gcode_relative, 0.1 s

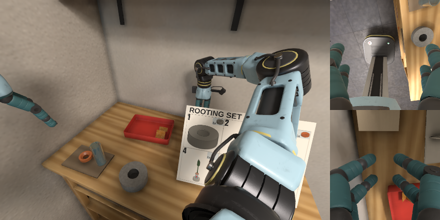R 299 -682 153, -7 -8 -99, -22 97 -7, 24, tips 19 -20 131, 19 20 131, -19 20 131, -19 -20 131. L 469 -75 371, 0 0 -100, 0 -100 0, 112, tips 19 66 131, 19 -66 131, -19 -66 131, -19 66 131. Base. Head -55 35. Camera 103 -75 581, 47 -67 -58, -82 -57 0

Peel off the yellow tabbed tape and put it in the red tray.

T1 G91 G1 X-16.4 Y-6.5 Z2.3 A0.9 B-0.4 C0.0 S24.1
